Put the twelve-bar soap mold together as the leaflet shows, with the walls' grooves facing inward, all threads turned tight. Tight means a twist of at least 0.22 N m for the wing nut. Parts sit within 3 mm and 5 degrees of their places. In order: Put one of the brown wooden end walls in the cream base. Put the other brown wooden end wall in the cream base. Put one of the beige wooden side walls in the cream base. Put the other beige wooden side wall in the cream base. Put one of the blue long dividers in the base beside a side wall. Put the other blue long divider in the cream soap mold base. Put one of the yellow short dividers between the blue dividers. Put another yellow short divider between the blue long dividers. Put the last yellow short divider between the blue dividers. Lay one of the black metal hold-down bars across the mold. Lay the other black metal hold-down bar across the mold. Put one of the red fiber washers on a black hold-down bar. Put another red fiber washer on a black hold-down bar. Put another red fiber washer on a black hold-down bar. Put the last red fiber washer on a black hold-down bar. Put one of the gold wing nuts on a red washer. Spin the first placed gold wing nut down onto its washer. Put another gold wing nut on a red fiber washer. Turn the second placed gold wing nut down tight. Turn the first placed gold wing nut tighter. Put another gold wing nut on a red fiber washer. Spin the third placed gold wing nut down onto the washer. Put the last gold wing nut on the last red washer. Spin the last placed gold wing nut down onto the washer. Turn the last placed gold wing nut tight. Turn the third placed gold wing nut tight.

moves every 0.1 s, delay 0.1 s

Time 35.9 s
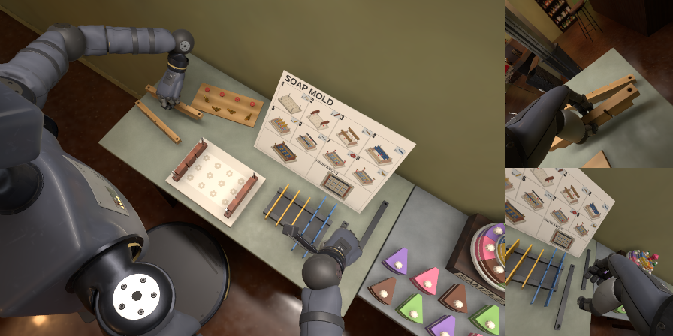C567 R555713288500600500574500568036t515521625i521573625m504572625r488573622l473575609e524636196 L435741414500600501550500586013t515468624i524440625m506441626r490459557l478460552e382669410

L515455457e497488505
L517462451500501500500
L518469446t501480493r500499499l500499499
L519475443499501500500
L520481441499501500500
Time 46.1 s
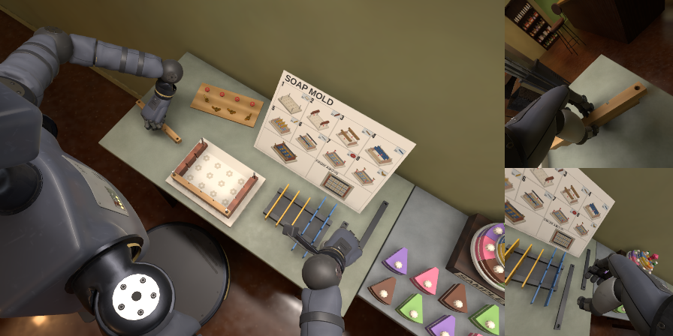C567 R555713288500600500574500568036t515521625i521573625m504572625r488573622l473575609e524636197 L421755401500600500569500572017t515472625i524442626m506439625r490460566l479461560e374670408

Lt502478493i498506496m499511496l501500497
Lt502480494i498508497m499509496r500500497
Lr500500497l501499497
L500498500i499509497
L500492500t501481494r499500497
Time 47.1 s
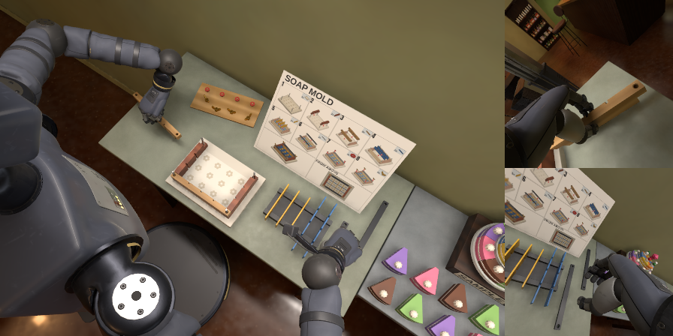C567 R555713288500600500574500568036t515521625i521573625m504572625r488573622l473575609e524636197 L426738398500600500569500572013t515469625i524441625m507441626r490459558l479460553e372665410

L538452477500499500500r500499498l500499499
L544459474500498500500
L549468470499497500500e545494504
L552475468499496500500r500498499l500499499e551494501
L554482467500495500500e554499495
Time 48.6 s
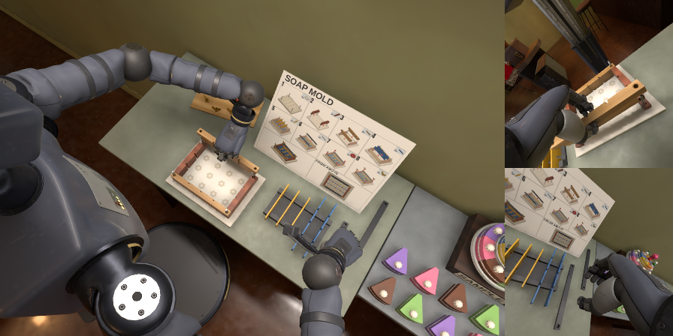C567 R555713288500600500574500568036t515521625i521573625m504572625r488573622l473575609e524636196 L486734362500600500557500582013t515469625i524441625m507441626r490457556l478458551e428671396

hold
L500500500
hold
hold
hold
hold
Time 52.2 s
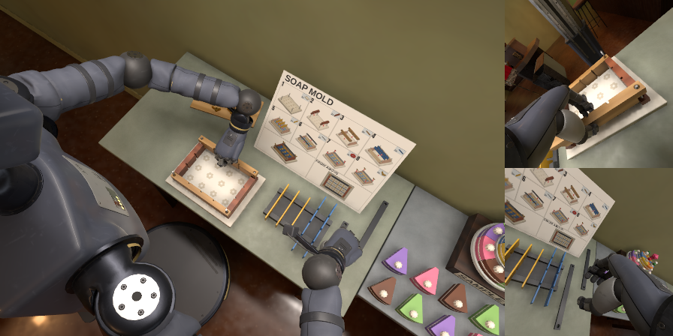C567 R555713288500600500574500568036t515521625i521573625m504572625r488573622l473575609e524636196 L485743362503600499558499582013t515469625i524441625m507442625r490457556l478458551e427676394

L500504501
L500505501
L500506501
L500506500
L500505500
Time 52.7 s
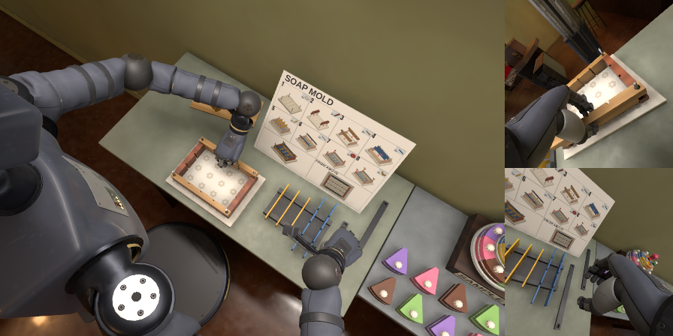C567 R555713288500600500574500568036t515521625i521573625m504572625r488573622l473575609e524636196 L485746362503600499558499582013t515469625i524441625m507442625r490457556l478458551e427677393

L500505500
L500505500
L500505501
L500505501
L500505500
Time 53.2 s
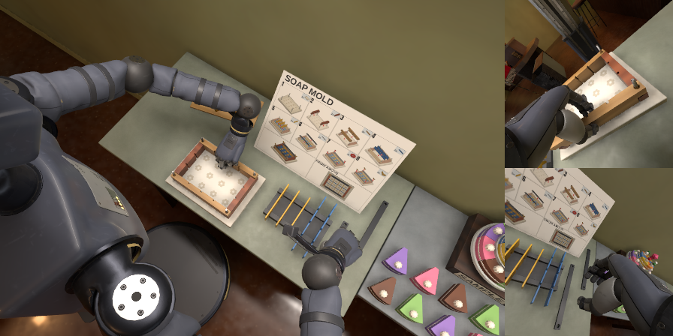C567 R555713288500600500574500568036t515521625i521573625m504572625r488573622l473575609e524636197 L485749362503600499558499582013t515469625i524441625m507442625r490457556l478458551e428678392

L500504500
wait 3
Rt500499500i500501501
Rt500492501i501510502m500505501r500494498l500498500
Rt500480501i502522502m501516502r501481487l503485496
Rt500472499i502525500m502527501r502469467l506468480
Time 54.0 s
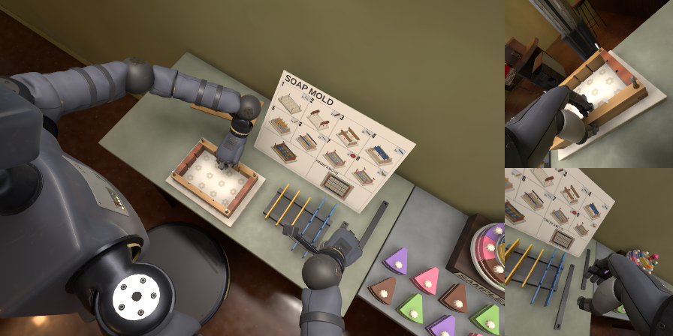C567 R555713288500600500574500568044t515518625i521578627m504575626r488570621l473574609e524636197 L485750362503600499558499582013t515469625i524441625m507442625r490457556l478458551e428678391

Rt500474497i502523497m502528499r502473453l506467462
Rm501519498r501487459l503479459
Rr501498476l501494472
Li499507498m499511495
Rl501500497
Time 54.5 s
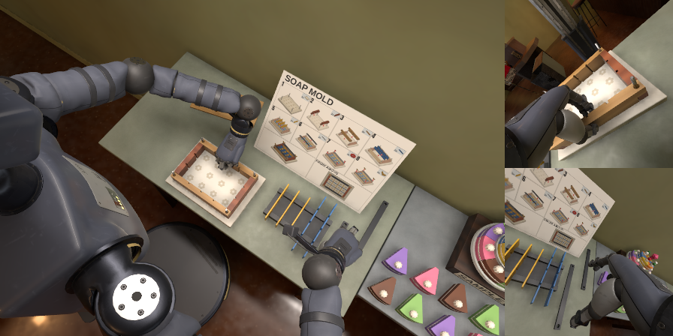C567 R555713288500600500574500568096t515489623i524605625m506605625r490540569l479538566e524636196 L485750362503600499558499582013t515469625i524441625m507442625r490457556l478458551e428678391

Rr500500499l501500498
hold
Rl500500498
hold
Rl500500499
R500499500499501500500t500513501i500492501m500491500l500501499 Lt501491498i499504499m499506498
R500497501500503500500t500517501i500488501m500488500l500501499 Lt500499500i500501500m500501500
R500497503500507500500t500515501i500487500m500488500 Lt500502500i500498500m500499500
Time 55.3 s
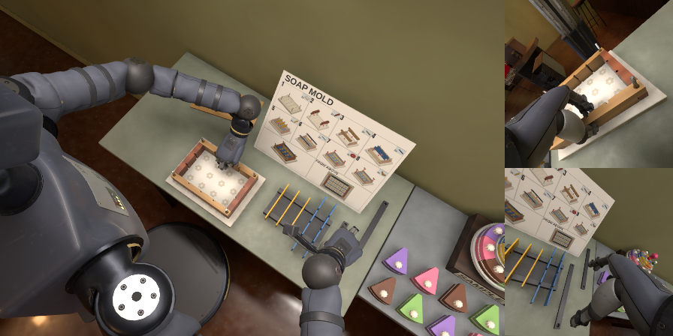C567 R555712288500600500575500566085t515498624i524598626m506599625r490540566l479539560e524636197 L485750362503600499558499582014t516470625i524441626m507441625r490457556l478458551e428678391

R500501505500512500500t500512500i500489500m500488500 Lt500503500i500497500m500497500
R501507507500518500500t500514500i500489500m500488500 Lt500503500i500496500m500496500
R501513510500524500500t500514500i500488500m500488500e519509524 L500499501t500507500i500491500m500491500r500501502l500501501
R501518511500528499500t500513500i500489500m500488500 L500495501t500507500i500489500m500489500r500504504l501503503
R501521513500529499500t500509500i500488500m500488500 L500489500r500501505l501502505
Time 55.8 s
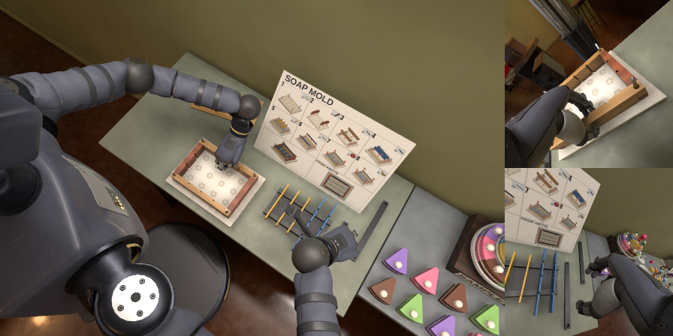C567 R555716291500600500591500540051t515516624i524581625m506582625r490540566l479539560e529639203 L485749362503600499558499582027t515476625i524434626m507434625r490457557l478459551e428678391

R499525513500530500500t500501500i500498500m500499500 L498481501500499500500t500502500i499496500m499495500r500501503
R500526513500530500500t501514497i499492499m500493498r500500498l500500498 L496472503500496500500r500500506l500500502e492488515
R500527512499530500500t500499500i500498500m500498500r499500500l500500499 L493469507500489500500l500499503
R500527512499529500500t501513497i499491498m500491498r500500499l500500499 L488470513500478500500r500501505
R499526512500528499500t500495501i501499500m500499501r500500501l500500501 L482473519500470501500l500500503
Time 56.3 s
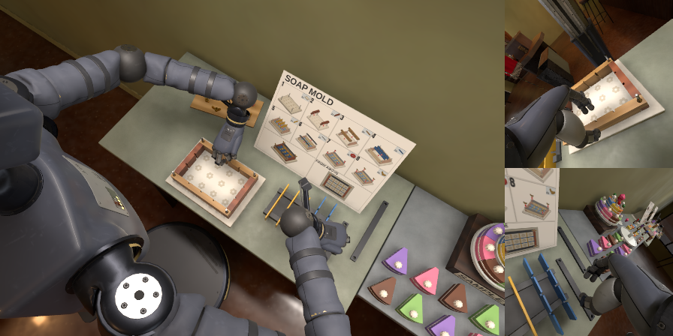C567 R556730297500600500599500487031t515527623i523571625m506572625r490540565l478539559e538651224 L483737364503600500548499588037t515479625i523428626m506427625r490460564l478460557e424674397

R499525511500526499500t500506499i500497499m500498499l501500500 L479475524499465501500
R499522509500522500500t499494501i501502501m500501501l501500501 L478477526499464500500
R500518506500518500500t500496501 L477478527500463500500e443488519
R500514504500513500500e500509517 L476480527499463501500l501500501e443485515
R500511502500507500500 L476481527499463501500
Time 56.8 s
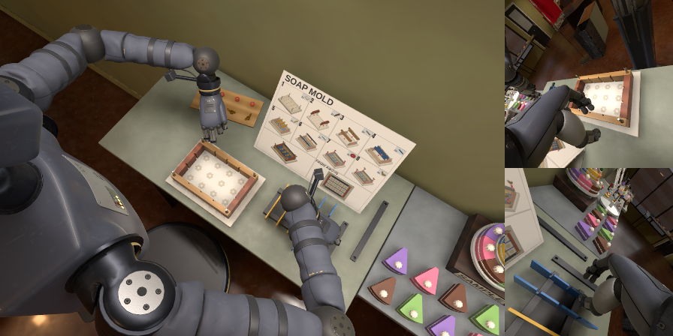C567 R556742302500600500585500448031t515525624i524570625m506571625r490540566l479539560e539662241 L472724378502600501485499599037t515479625i523428626m506427625r490460566l478461559e396670409

R500506501500503500500 L476483528499463500500
R499503500 L476484528499463500500
L476485528499463501500
L477486528500463501500
L477487528500463500500
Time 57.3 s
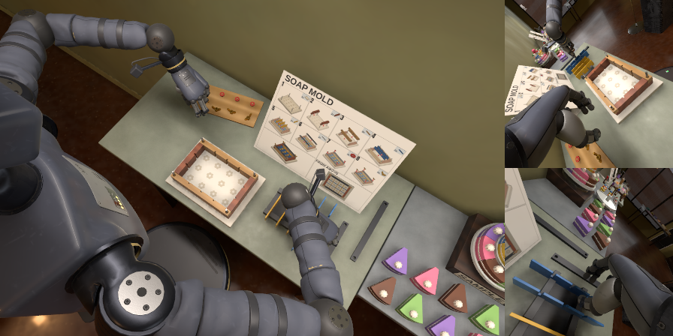C567 R556744303500600500583500444032t515524624i524570625m506571625r490540566l479539560e539664244 L459715393500600501425500566037t515479625i523428626m506427625r490460566l479461560e367660411

L477488528500463500500
L477491527499463500500
L478493525499464500500
L481496522499467500500
L486500518500471500500
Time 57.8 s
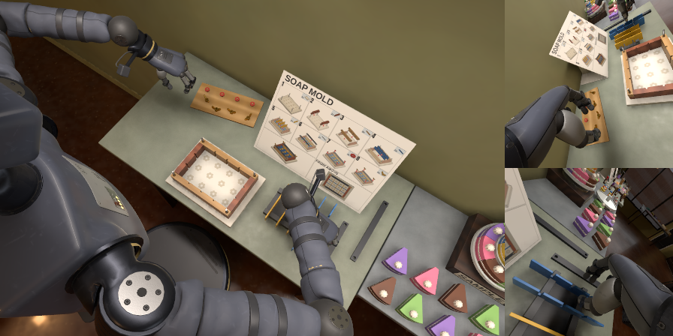C567 R556744303500600500583500444032t515524624i524570625m506571625r490540566l479539560e539664244 L447710407500600500400500505037t515479625i523428626m506427625r490460566l479461560e346647406

L491504512500479500500
L495507507500488500500
L497507503500495500500
hold
hold
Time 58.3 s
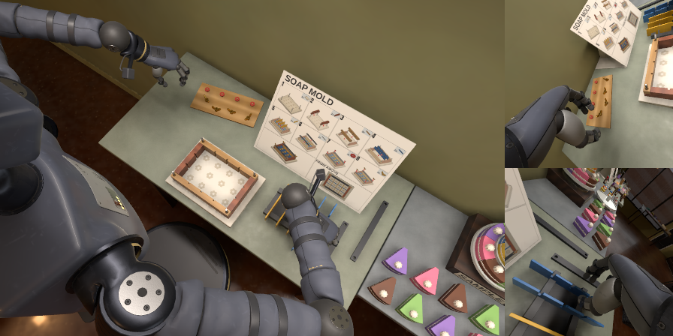C567 R556744303500600500583500444032t515524624i524570625m506571625r490540566l479539560e539664244 L443713412500600500402500479037t515479625i523428626m506427625r490460566l479461560e342644404

hold
R500502499t500505500i500495500m500496500
R500505500
R500510500t500505500i500495500m500496500
R500513500t500504500i500495500m500496500
R500513500t500504500i500495500m500496500
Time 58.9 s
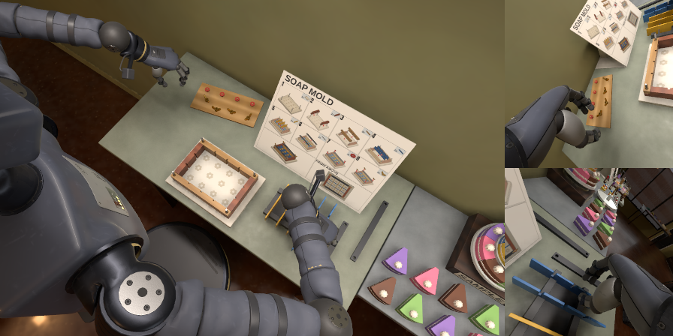C567 R556746303500600500583500444023t515528624i524566625m506567625r490540566l479539560e539665245 L443713412500600500402500479037t515479625i523428626m506427625r490460566l479461560e342644404

R500512500i500495500m500496500
R499509500t500504500i500495500m500496500
R500505499t500504500i500495500m500496500
R500502500t500504500i500495500m500496500
Rt499504500i500495500m500496500
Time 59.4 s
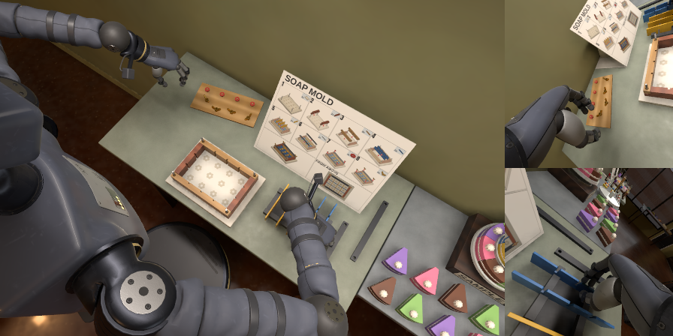C567 R556752303500600500583500444010t516534624i524558625m506560625r490540566l479539560e538667246 L443713412500600500402500479037t515479625i523428626m506427625r490460566l479461560e342644404

Rt499504500i500495500m500496500
Rt500504500i500495500m500496500
Rt500503500i500498500m500495500
Rt500499500i499499499m500495500
Rt500502499i499498499m500498500
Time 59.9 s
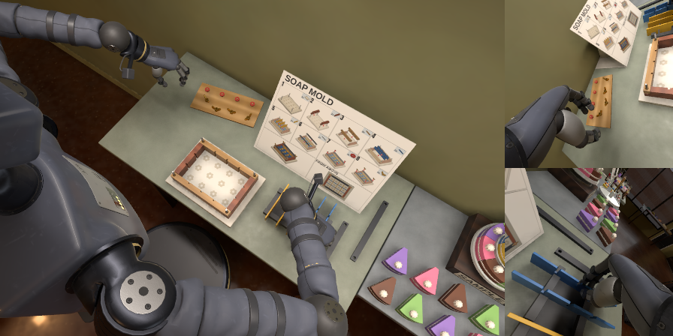C567 R556752303500600500583500444002t515537625i525554626m506554625r490540566l479539560e538667246 L443712412500600500402500479037t515479625i523428626m506427625r490460566l479461560e342644404

Rt501507498i499495499m500500499l500500499
Rt501513496i499494498m500499498r500500497l500500497
Rt501514495i498492497m500497497
Rt501513496m500496498r500500497
Rt501512496r500500497l501501497
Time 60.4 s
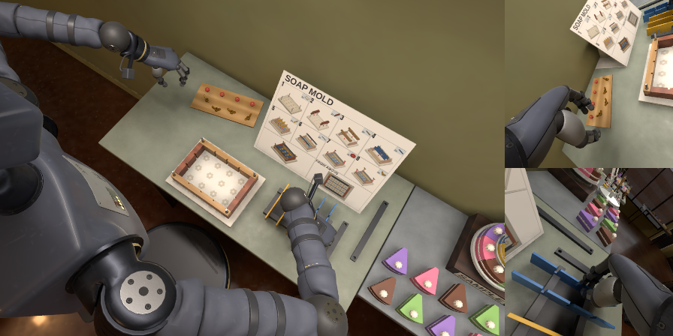C567 R556752303500600500583500444000t515539624i525553626m506554625r490540564l479539557e538667246 L443713412500600500402500479037t515479625i523428626m506427625r490460566l479461560e342644404

hold
Rr500500497
Rr500500497l500500498
R500499500
R500494500r500501497l500500498
R500487500
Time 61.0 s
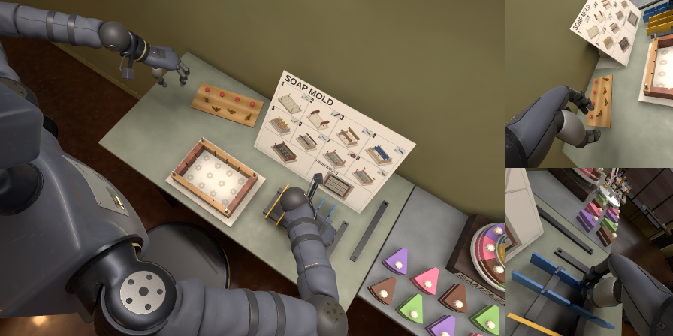C567 R556752303500600500583500444000t515539624i524553626m506554625r490540559l479540553e538667246 L443713412500600500402500479037t515479625i523428626m506427625r490460566l479461560e342644404

R496476501
R490466504500501500500r500501499l500501499
R478462511500505500500
R465464518500510500500e505490523
R457470523500516500500m500495497r499501499l500501499e506487539
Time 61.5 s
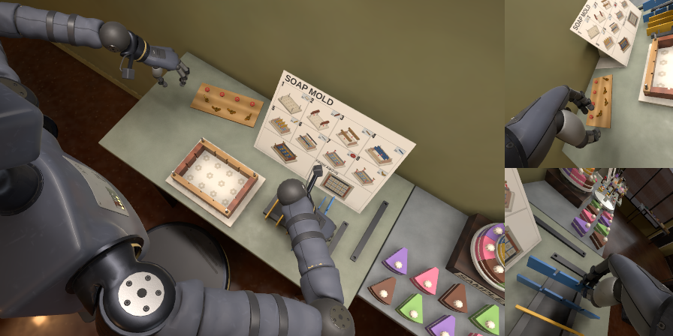C567 R549737306500600500580500440000t515539624i524553626m506554625r490541557l478541552e540662248 L443712411500600500402500479037t515479625i523428626m506427625r490460566l479461560e342644404

R454475525499520500500e504486548
R451481526499523500500e500489552
R450486526499525500500e496489553
R450490525499526501500e492488552
R450491525500527501500e489487550
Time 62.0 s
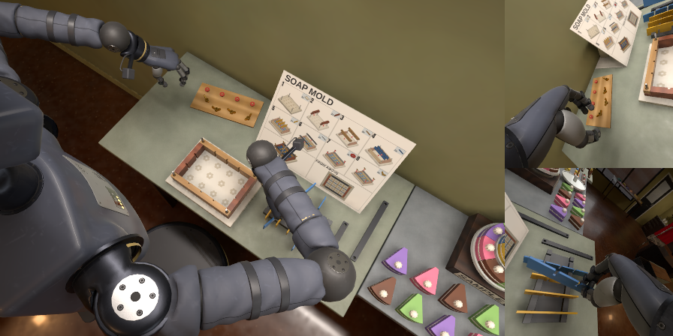C567 R524726318500600500551500414000t515539624i524553626m507554624r490542556l478542551e539655275 L443713412500600500402500479037t515479625i523428626m506427625r490460566l479461560e342644404

R450494525500527500500e486487548
R450497526500527500500e484486545
R450500526500528501500e482486542
R450502526500529501500e481496534
R450505525501529501500
